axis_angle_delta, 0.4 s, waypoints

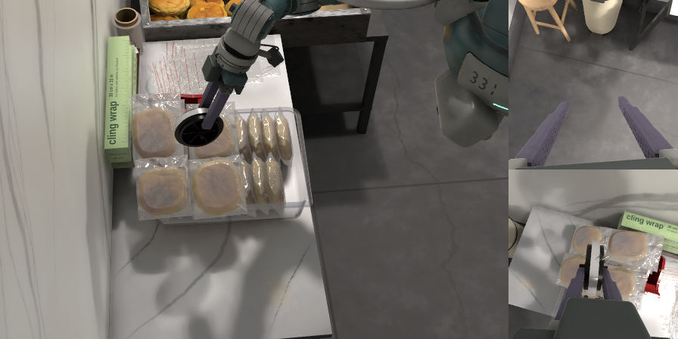R 381 -411 281, 32 -22 -92, -56 -83 0, 26. L 365 311 166, 26 -13 -96, -44 -90 0, 80. Camera 971 175 1249, -46 -37 -81, -63 77 1

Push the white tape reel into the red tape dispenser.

right position: -8.3 -14.6 -0.7; rotation: -0.03 0.00 -1.00 10.6; gripper: 0.0
left position: 0.0 0.0 0.0; rotation: 0.76 -0.58 0.30 0.1
